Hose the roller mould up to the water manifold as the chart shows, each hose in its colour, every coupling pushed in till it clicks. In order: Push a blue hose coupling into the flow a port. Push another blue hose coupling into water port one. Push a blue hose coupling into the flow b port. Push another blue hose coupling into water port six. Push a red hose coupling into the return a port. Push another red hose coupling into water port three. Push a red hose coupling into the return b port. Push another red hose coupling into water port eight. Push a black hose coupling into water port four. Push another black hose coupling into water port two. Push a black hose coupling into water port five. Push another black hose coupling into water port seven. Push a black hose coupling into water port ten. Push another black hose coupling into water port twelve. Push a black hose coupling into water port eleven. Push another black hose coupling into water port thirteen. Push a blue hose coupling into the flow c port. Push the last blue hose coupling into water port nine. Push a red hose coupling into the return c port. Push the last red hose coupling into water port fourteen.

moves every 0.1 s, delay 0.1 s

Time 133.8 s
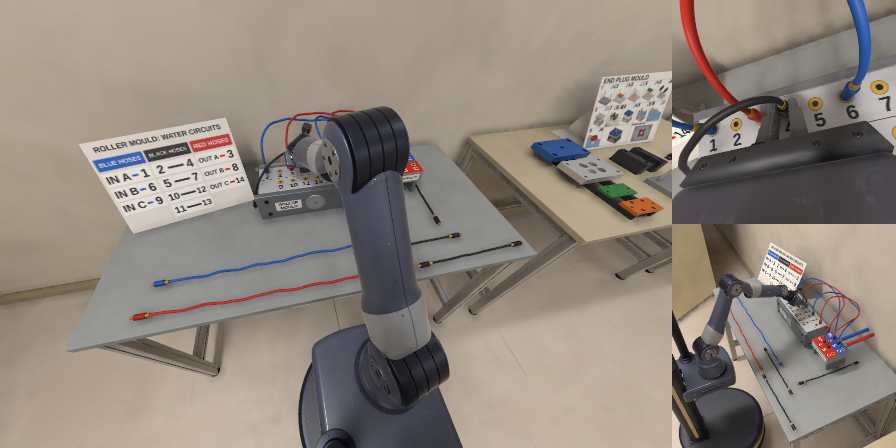C550 R469620426485568572598500521016e509539317 E489550

R501510499
R501507499
hold
hold
R501503499
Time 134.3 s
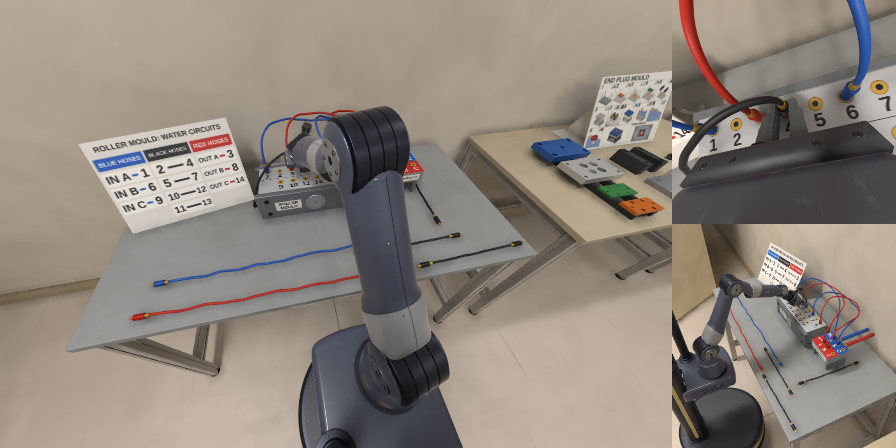C550 R469620425485569571598500521016e510539317 E489550

R501500499498500500510
hold
hold
hold
hold
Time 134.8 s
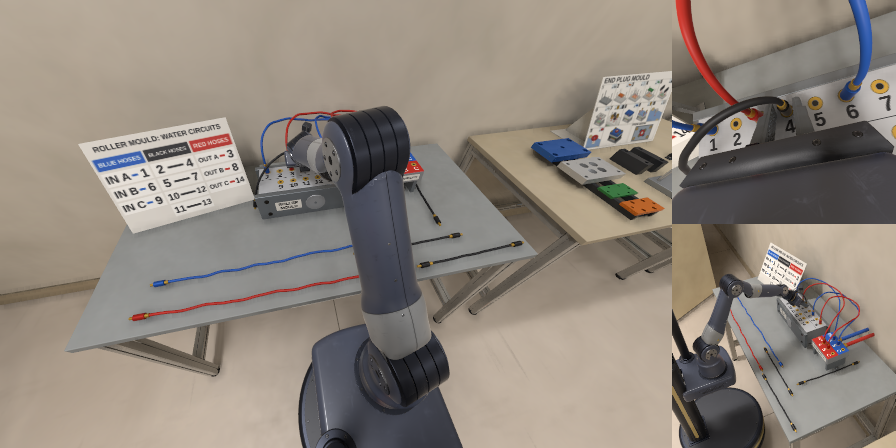C550 R469620425485570570598500521026e510539317 E489550

hold
R503492490
R505484479
R507475469499500500500
R508469464
R509463461497500501500
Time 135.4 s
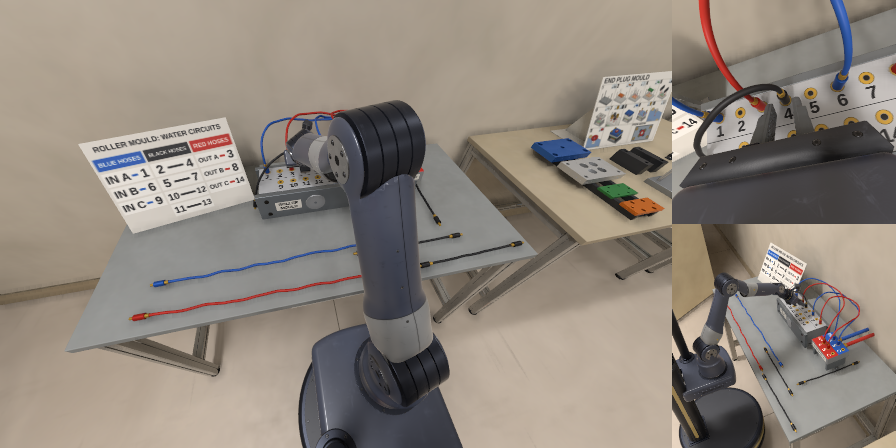C550 R471612416485570569598500521026e514531305 E489550

R508461460494499502534
R505467457493499502500
R500477453493500502500
R491500454493500502500
R483522457493499502500
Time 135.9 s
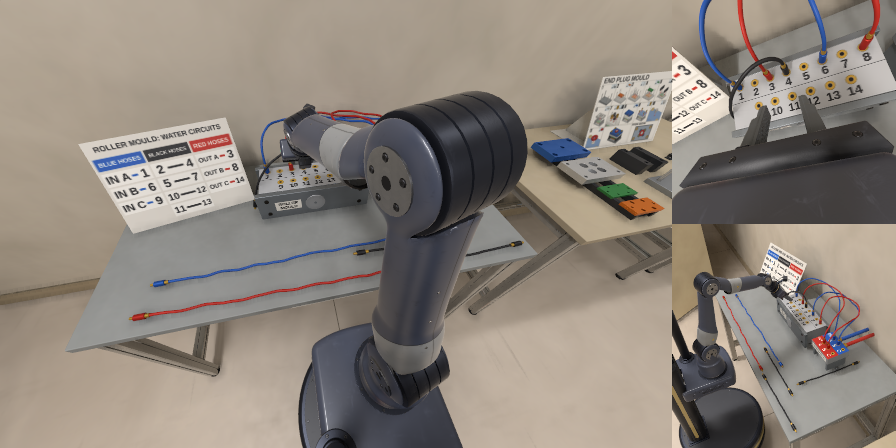C550 R473597393482576562598506521052e522524286 E489550

R479538464493499502500
R479544469493499503500
R481548473493499503500
R483547476493500502500
R487541482494500502500
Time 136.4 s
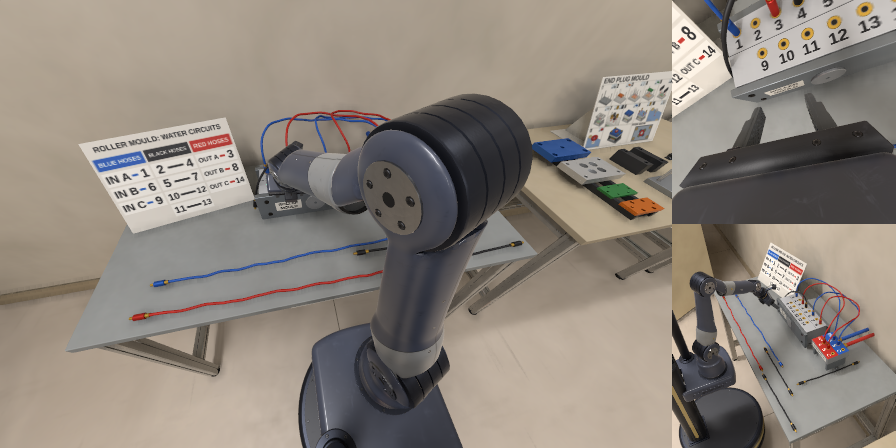C550 R462619375478583552597512521060e517525289 E489550

R491534487496499502500
R495523492
R497514495
R499506497
R501502499
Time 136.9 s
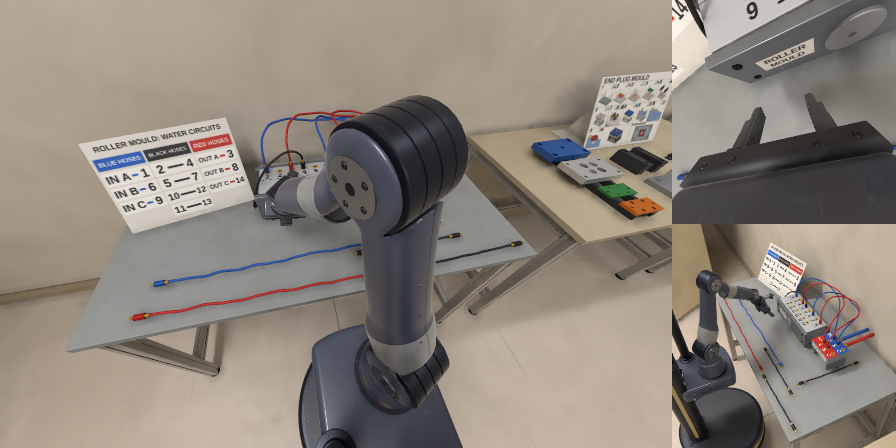C550 R458633370476585548597515521060e512527293 E489550

hold
hold
hold
R500493500499504500500
R498488501499508499500
R491487504500511499500
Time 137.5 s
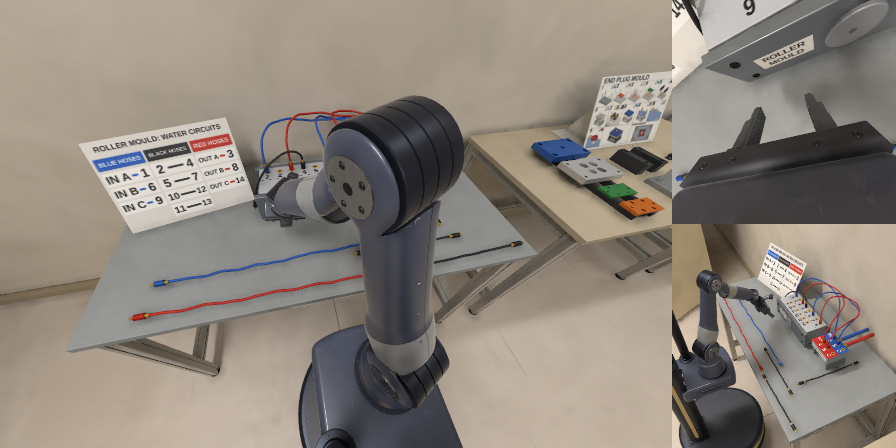C550 R458631370478585548597515517060e512527292 E489550

R485489507500514499500
R481492510499517498500
R479494511499518498500
R478497511500517498500
R478498511500517498500
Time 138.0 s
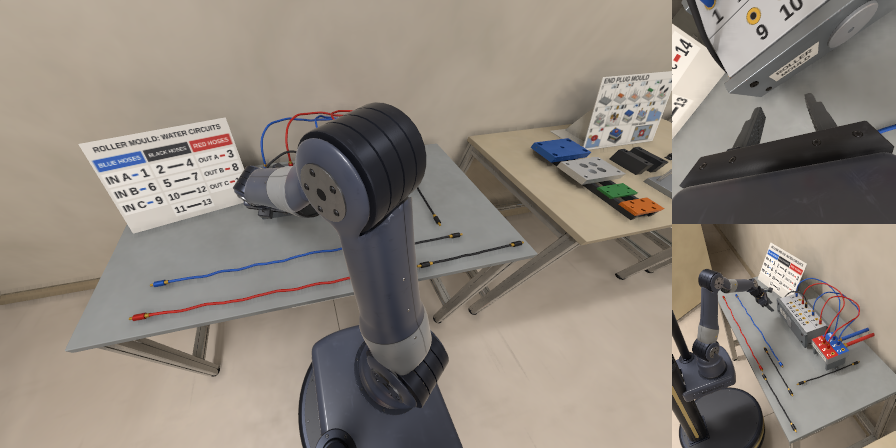C550 R449627374495586550599512488060e502531297 E489550

R478499511499517499500
R478499511499517499500
R478499511499517499500
R478499511499517499500
R478500511499517499500
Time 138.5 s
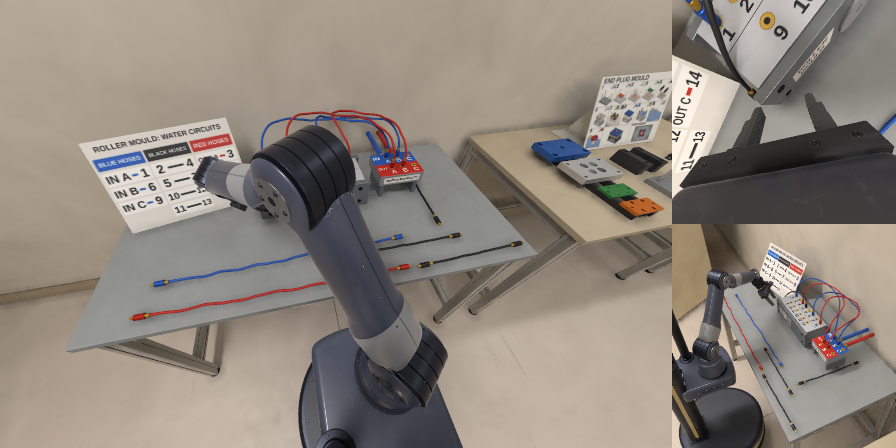C550 R436626380514587547590509457060e487542305 E489550

R478501510499517499500
R478501511498517499500
R478501511498517499500
R481502510499514499500
R483502508500510500500
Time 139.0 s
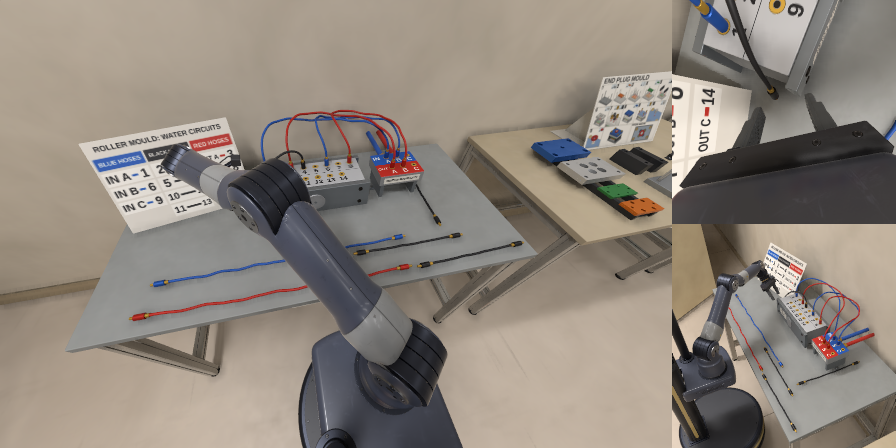C550 R424627386530588537572504431060e472563315 E489550

R487503506500505500500
R492503504
R496501502
hold
R500499500
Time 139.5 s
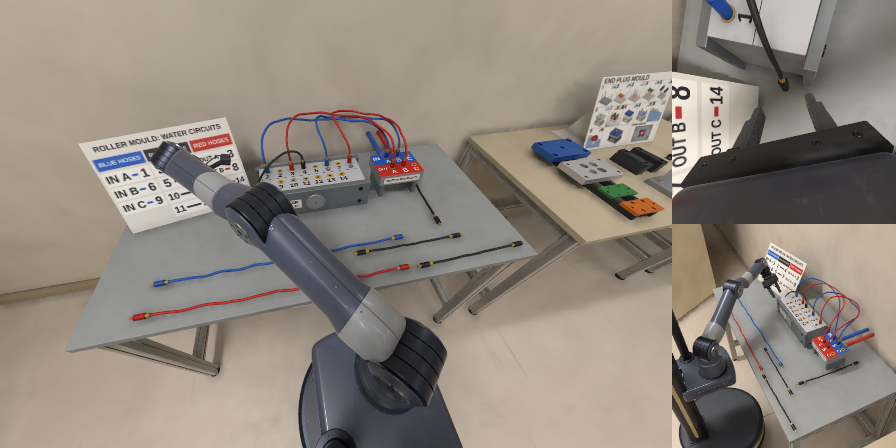C550 R418629389533588534567504426060e467572318 E489550

hold
hold
R501499499
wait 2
R504509501499503501467
R507520504499505501500
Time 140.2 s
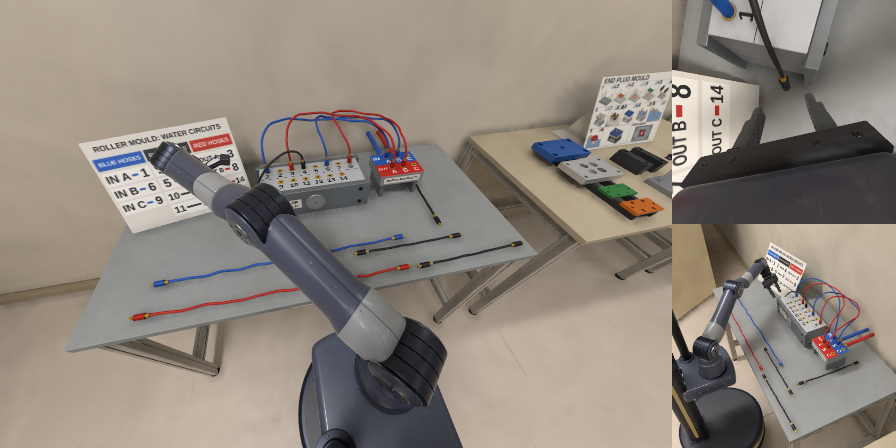C550 R419630389533588533566504425059e467573319 E489550

R513527509498507501500
R518527512498507502500
R518520512499505501500
R514511509
R510505506
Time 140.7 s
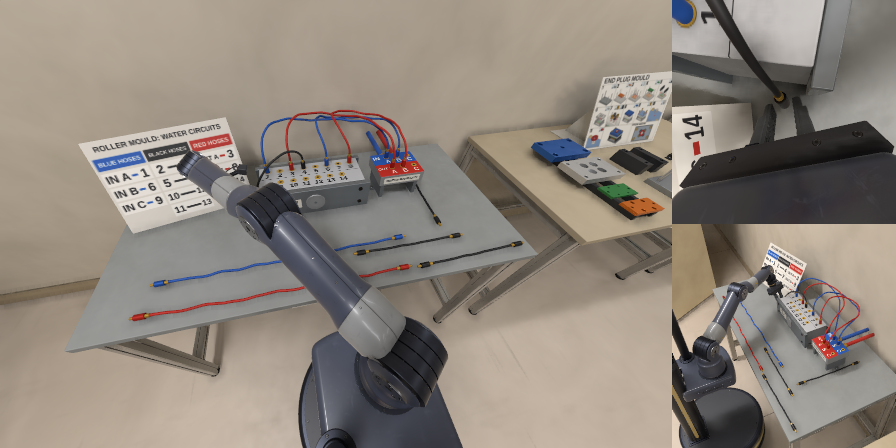C550 R426643395535590528559503419027e469576324 E489550

R506502503
hold
R502499500
R502498500500500501474
R501499499
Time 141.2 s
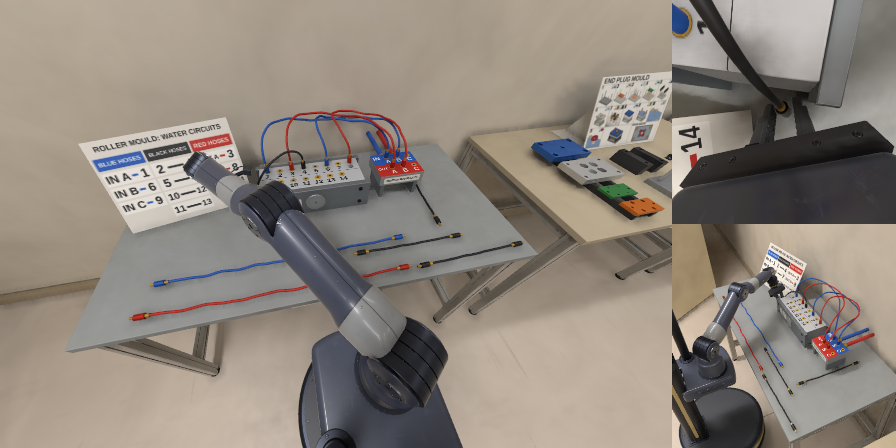C550 R428643396534590528559503419023e470576324 E489550

R501499499500500500500
hold
hold
hold
R500487499
R500476498500498500500
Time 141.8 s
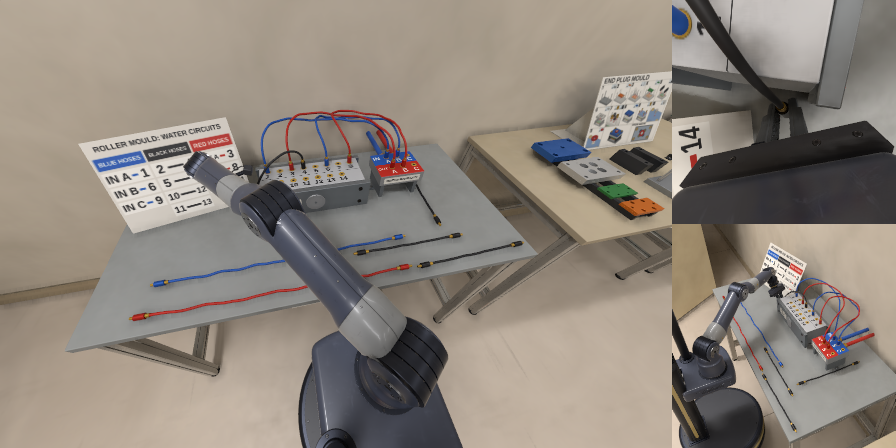C550 R428643396534590528559503419015e470575324 E489550

R500471497501492498500
R500471498503486496500
R499472498504484496500
R500472498504483496500
R501472498504482496500
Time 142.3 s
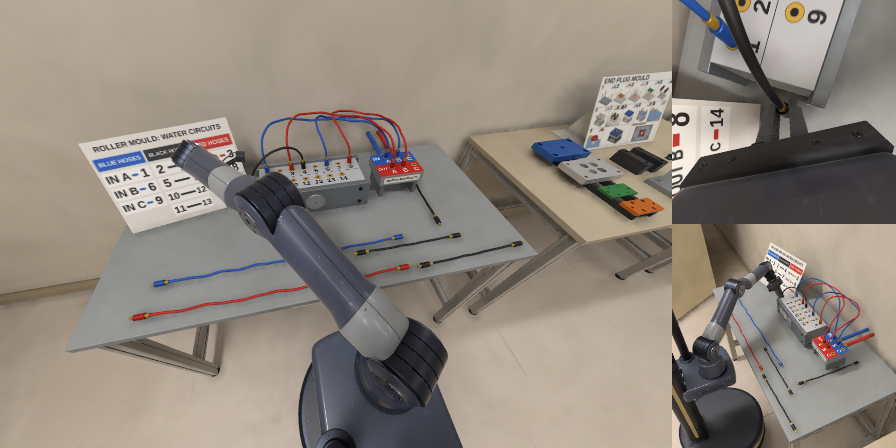C550 R427628395532587539574503433015e473564318 E489550

R503472499505482496500
R504473500505482496500
R506473501505482497500
R509475503505482498500
R513477505505483498500
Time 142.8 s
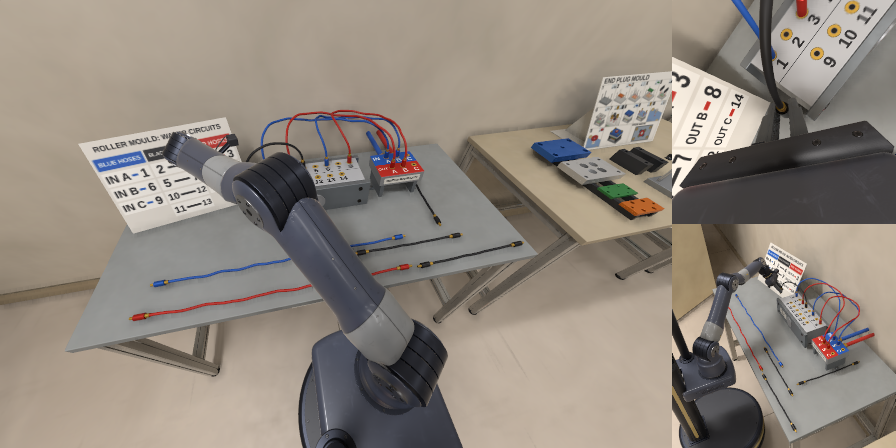C550 R428614395521580556593502462015e482549310 E489550

R517481508506482498500
R521486510506482498500
R523492511506482499500
R523496512506483499500
R523499513505483500500
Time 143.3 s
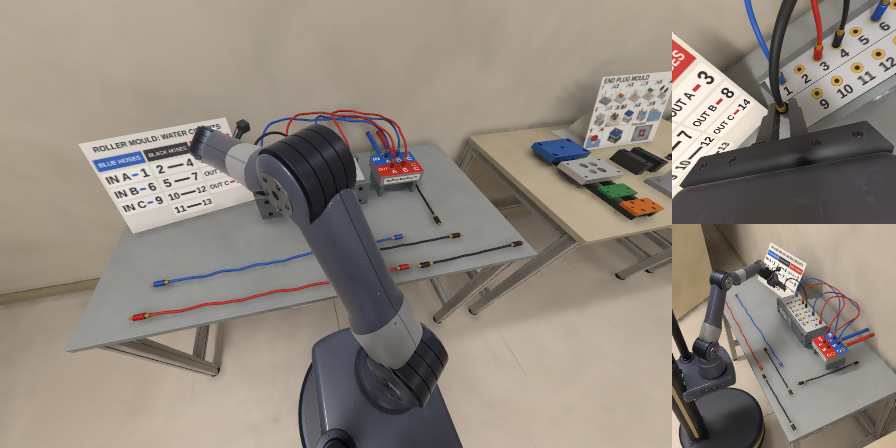C550 R438607401502573568600501496015e496537305 E489550

R522500516505483500500
R521502526505486500500
R517506534503491501500
R509513533502495501500
R502517526
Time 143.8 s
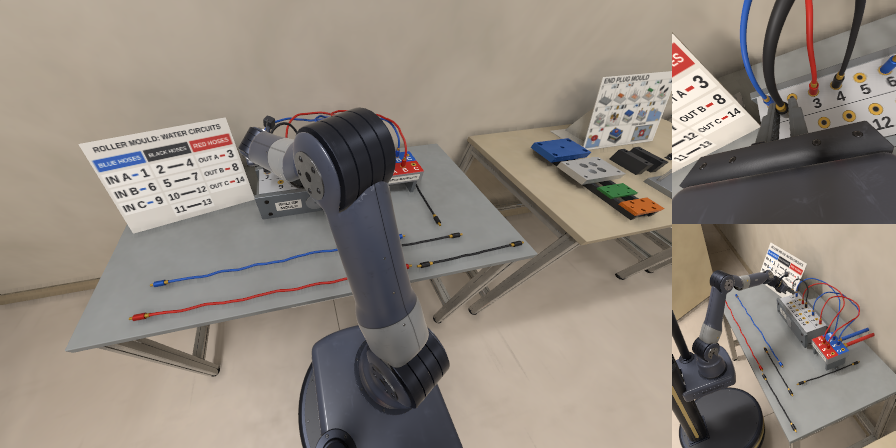C550 R448609415485568572598501520015e502537310 E489550

R500515516
R500510507
R500504502500500500500
hold
hold
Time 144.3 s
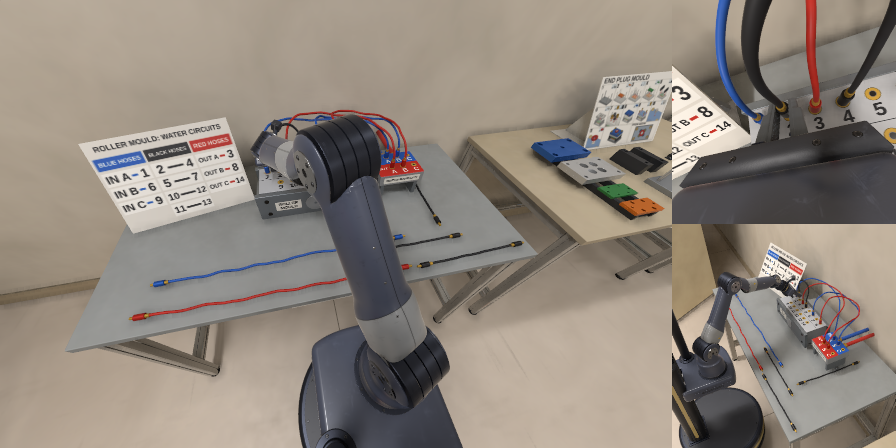C550 R448615421484567572598500521015e501541315 E489550

hold
R501504501
R501508502
R501508502
R501505500
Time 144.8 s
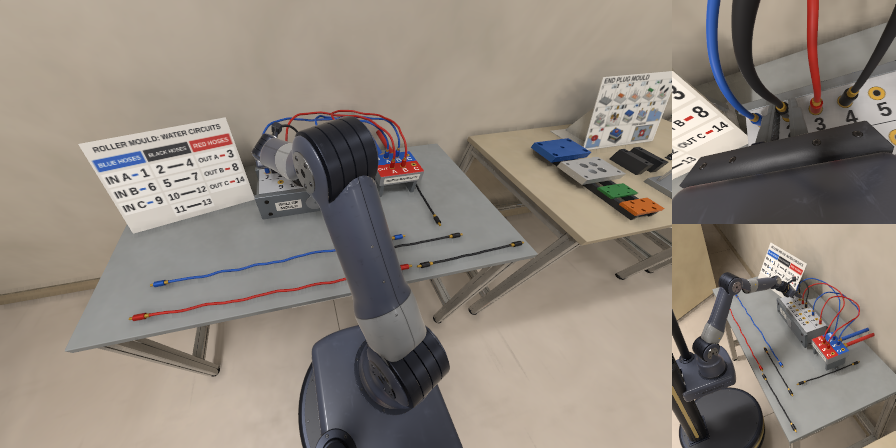C550 R448618422484567572598500521015e500542316 E489550

R501504499
R501504499
R501505499
R501507500
R501506500
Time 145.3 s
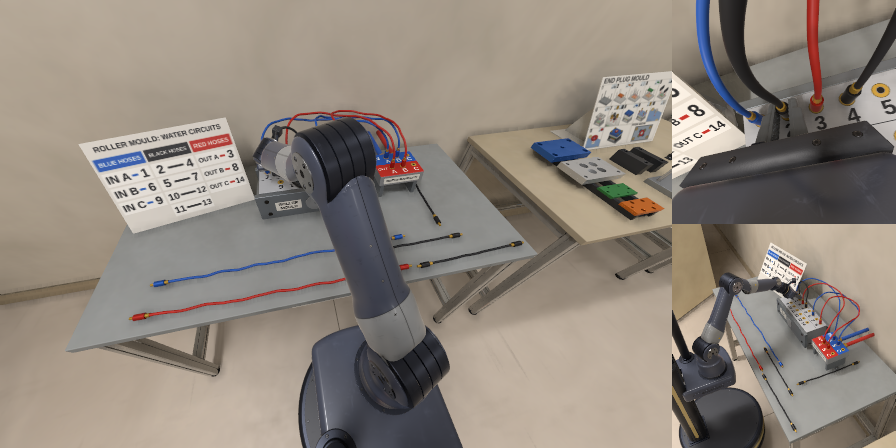C550 R447620422484567573598500521015e499542317 E489550

hold
hold
R501508500
R501512500
R501515500
R501517500
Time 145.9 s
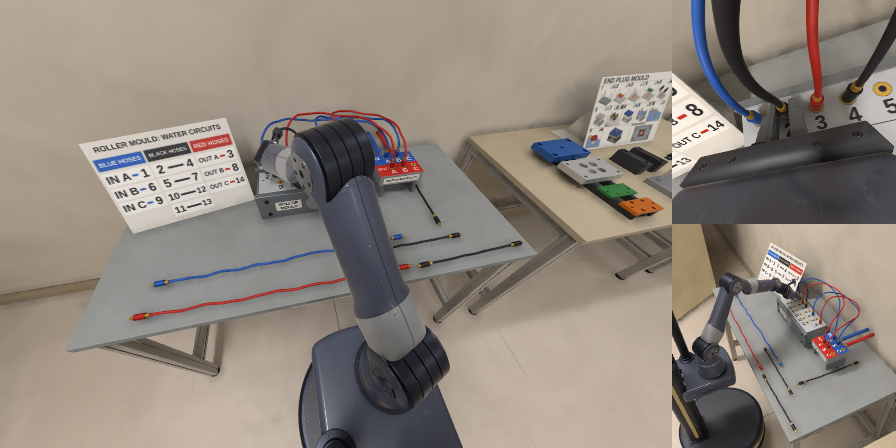C550 R447621422484566574598500521015e499543318 E489550

R501515500
R501513500
R501510500
R501508500
R501507500
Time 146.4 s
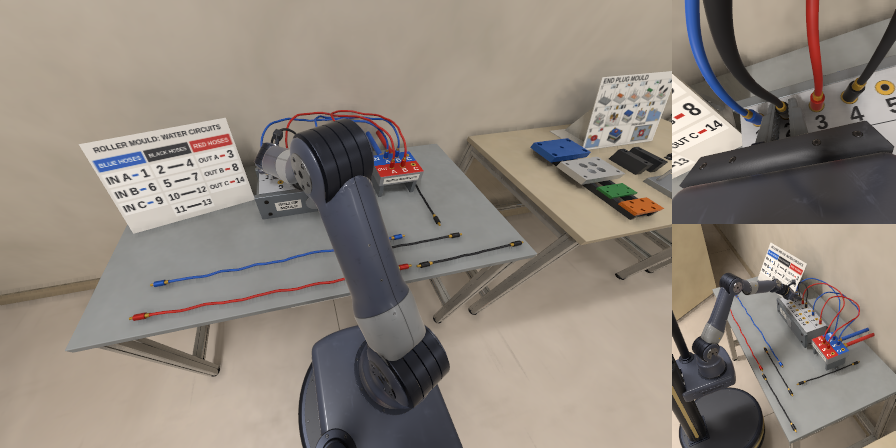C550 R447622422484566573598500521015e499543318 E489550

hold
hold
R501503500
R502501499499500500510
R502500499499500500500
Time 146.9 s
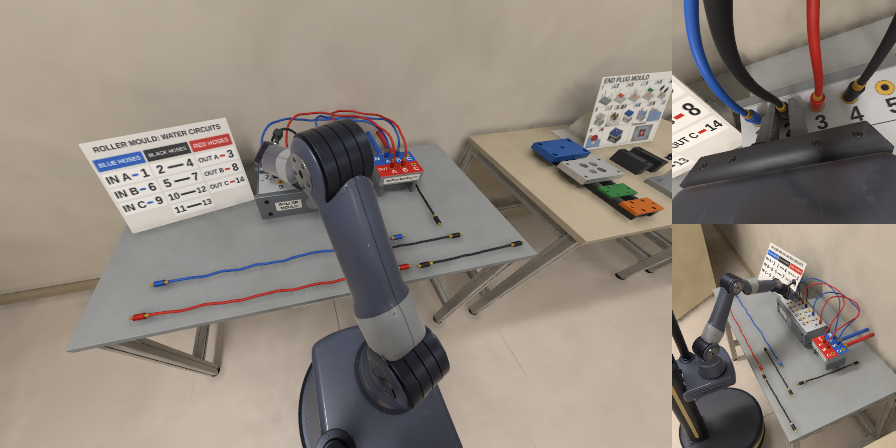C550 R448622422484567573598500521018e499543317 E489550

hold
hold
hold
hold
R503492490
R505485480
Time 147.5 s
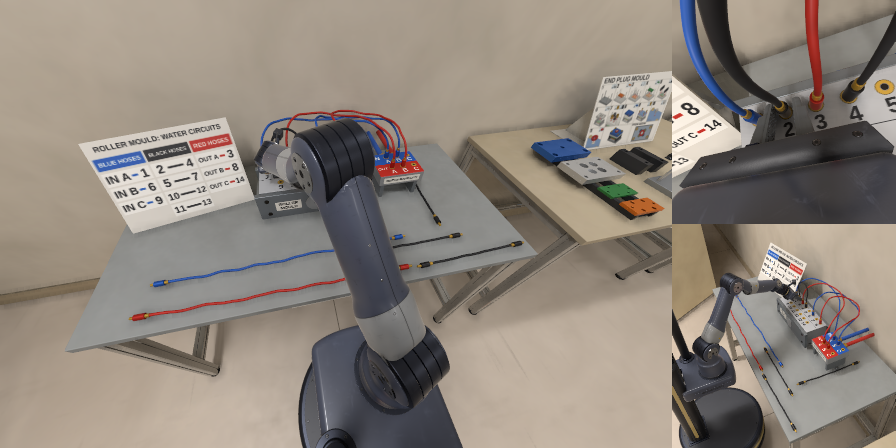C550 R448621420484567572598500521025e500542316 E489550

R507476470499501500500
R508470465497504499500
R509464463493508499500
R509464464488511499521
R512465465486512499500
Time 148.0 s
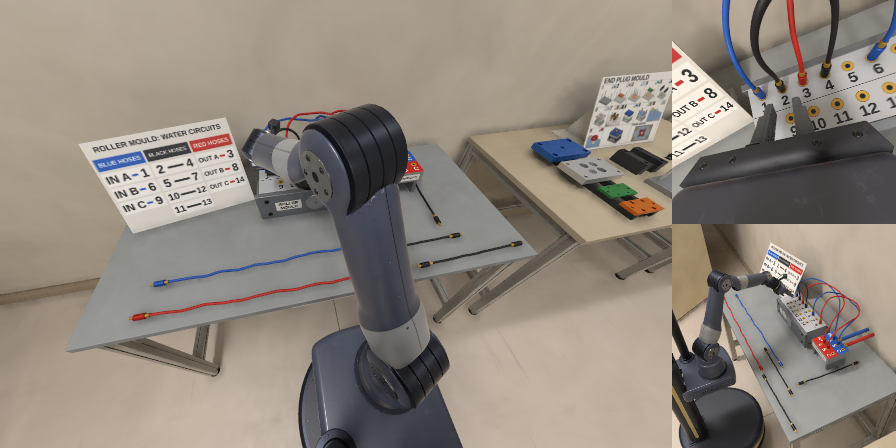C550 R452605402492574567599501511028e506532302 E489550

R518468465486513499500
R528476467486514500500
R536486470486514500500
R543496474485514501500
R546503477485514502500
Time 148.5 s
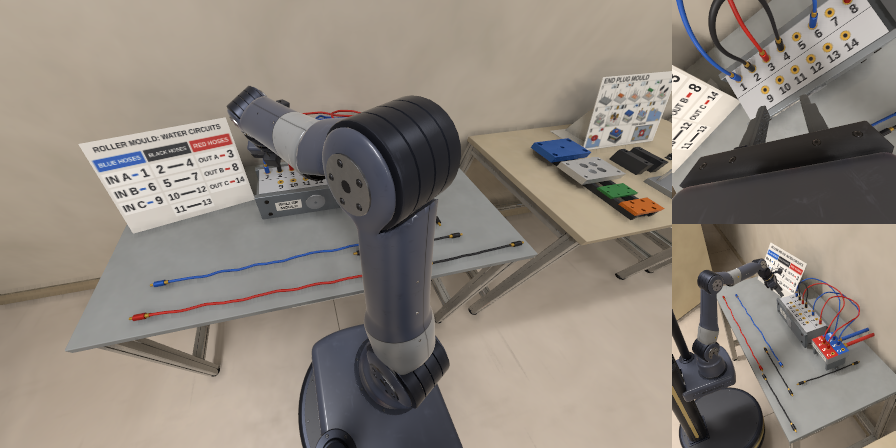C550 R468595386506589546599501486046e514526293 E489550

R547508480486513503500
R548510481486513503500
R548511482486514504500
R548512482486514504500
R547511482487513505500
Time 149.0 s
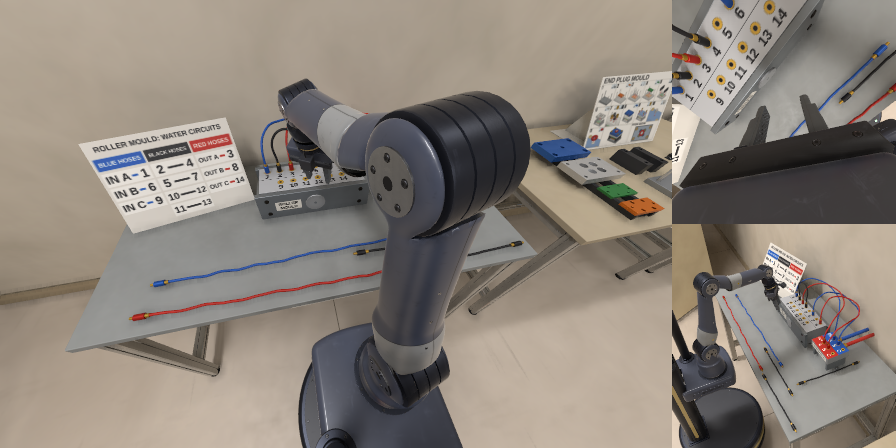C550 R493600376507598520592501462046e523524289 E489550

R547511482488513506500
R547511482488513506500
R547511482488513507500
R547511483488514507500
R546511483489513507500
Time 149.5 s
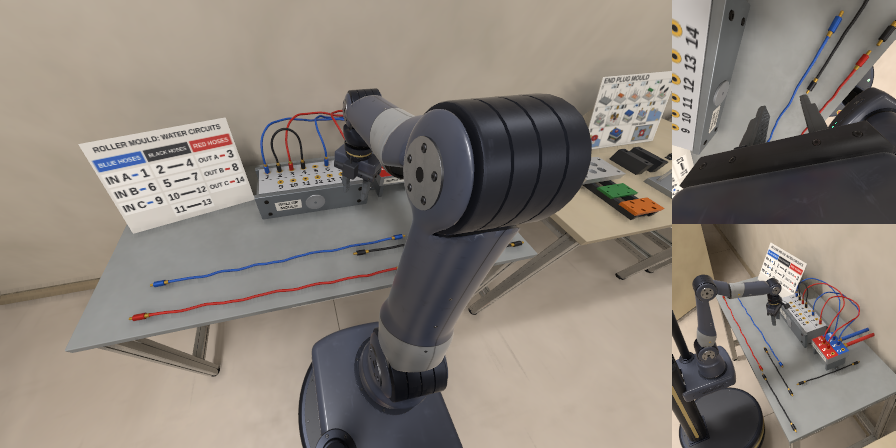C550 R518606366496600497580501440046e530524288 E489550

R547511482489513508500
R546511482490513509500
R546511482491513510500
R546511482491513510500
R547511482491513510500
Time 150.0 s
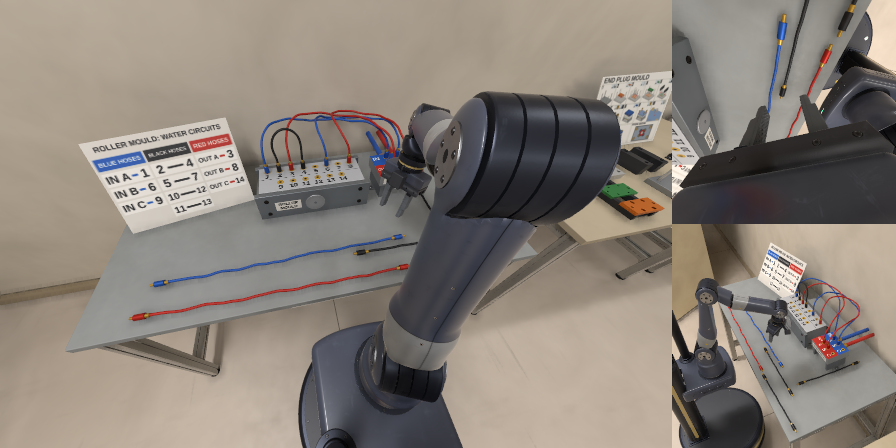C550 R543613357476595482563501422046e538525292 E489550

R546511483491513510500
R547512482492513511500
R545512483493513511500
R545514483494513511500
R543517483494513512500
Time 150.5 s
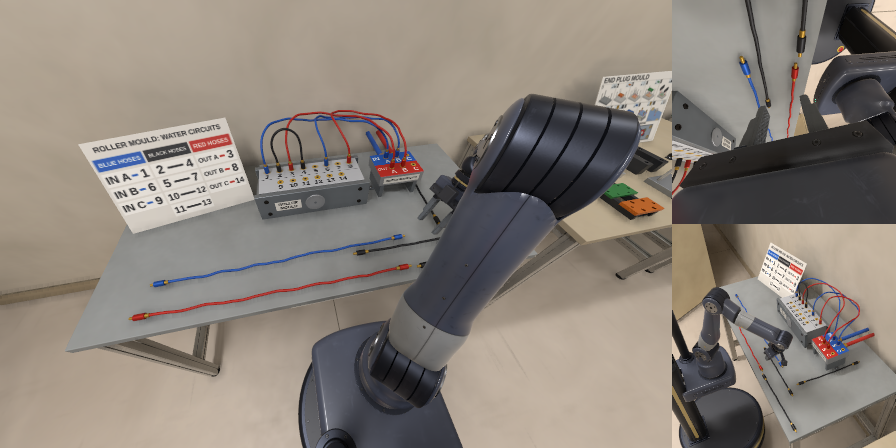C550 R568619348451585478542501409046e554530300 E489550

R541523484495513513500
R537528486496512512500
R527529489497510509500
R517527493498507506500
R508520496499504503500
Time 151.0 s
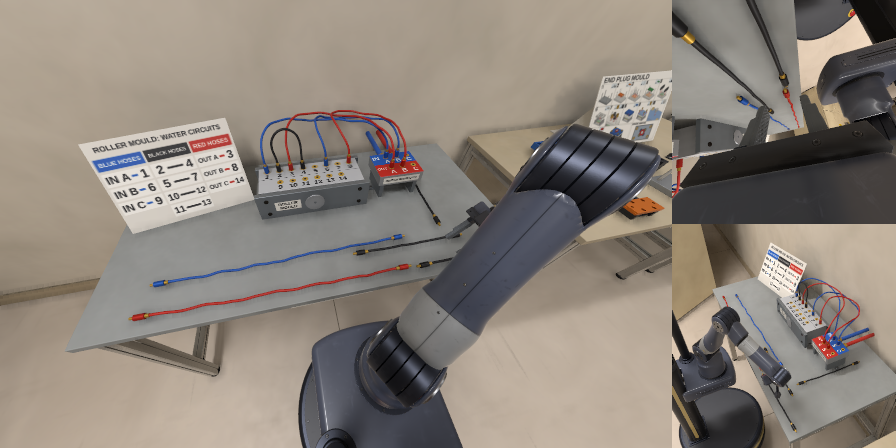C550 R585633342432571485522501403046e574541306 E489550

R504513498
R501506499500500500500
R500503500
hold
hold
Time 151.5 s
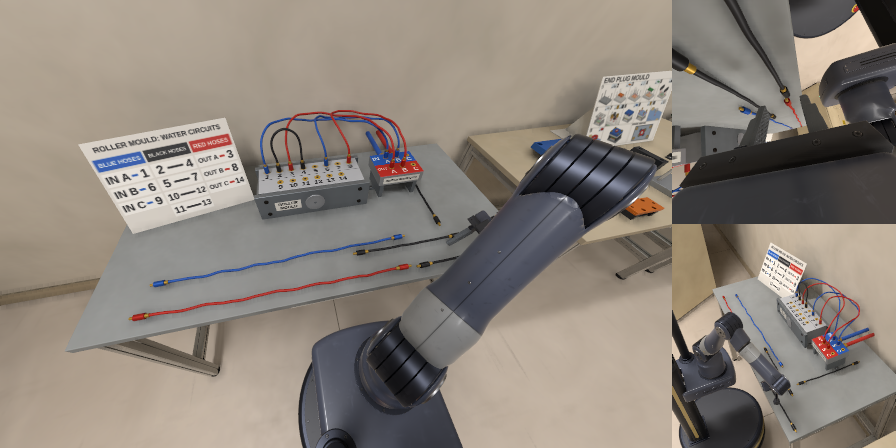C550 R586637341431570485521500402046e577543307 E489550

hold
hold
hold
R499499500
R498499500
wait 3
R491503498500500500484
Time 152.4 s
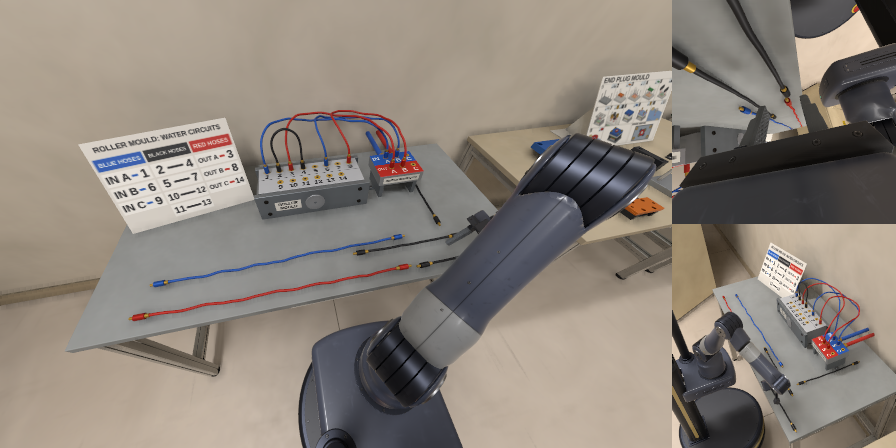C550 R586637341431571485521500402046e576543307 E489550

R482507496500499500500
R473510494500498500500
R468512493500498500500
R469517493500498500500
R475520494500498500500
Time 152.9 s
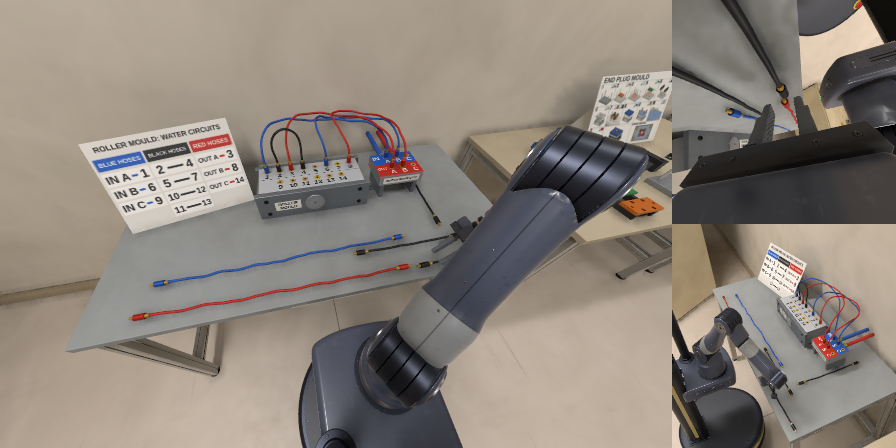C550 R572643338431570483524500403030e572540308 E489550

R484519496
R493515498
R498510499
R499506500
hold
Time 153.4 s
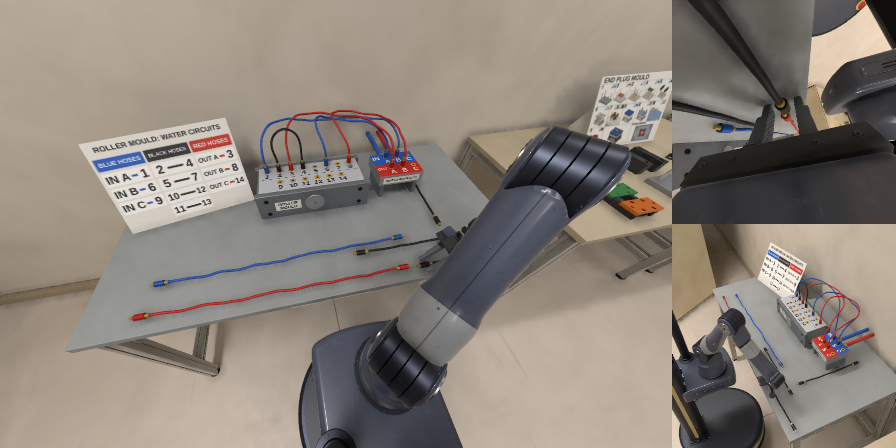C550 R568651337431570483525500403030e572542310 E489550

hold
R500502500500500499470
hold
hold
hold
hold
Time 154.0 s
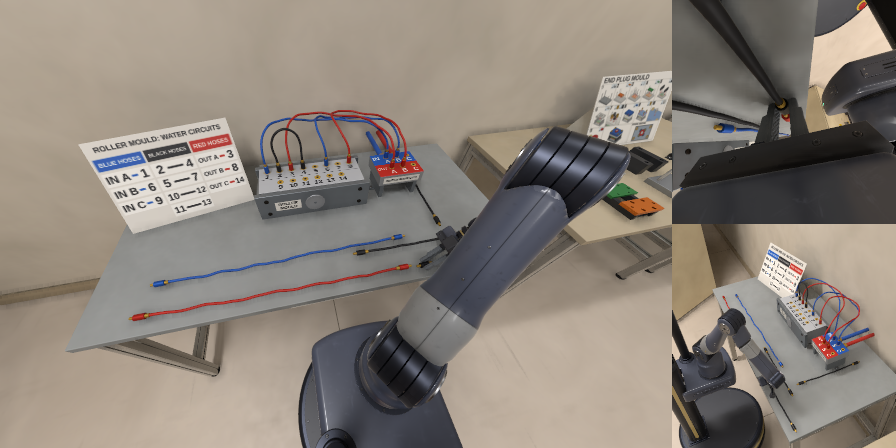C550 R568651338431571483525501403016e572542310 E489550

hold
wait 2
R499491499499499499500
R499478499500498498500
R497468501502494494500
R493464503503491491500
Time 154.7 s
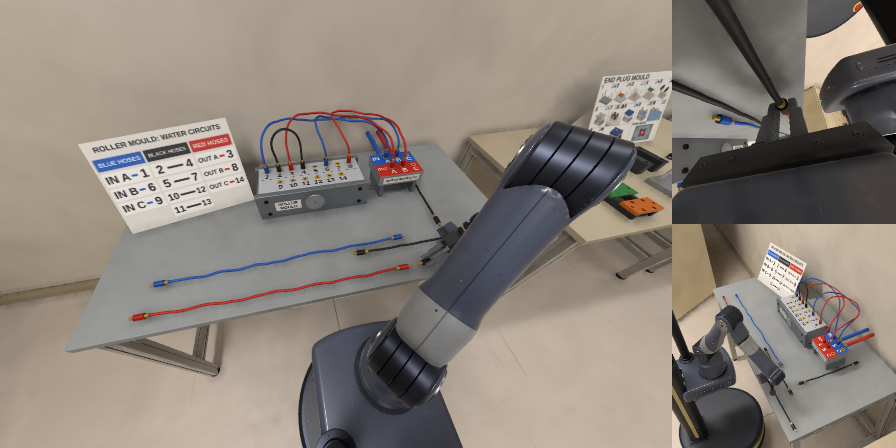C550 R567643338435574481529500404016e567537307 E489550

R486465507504488489500
R481469510505487488500
R476475512505487488500
R473479514506487488500
R471484516507487489500
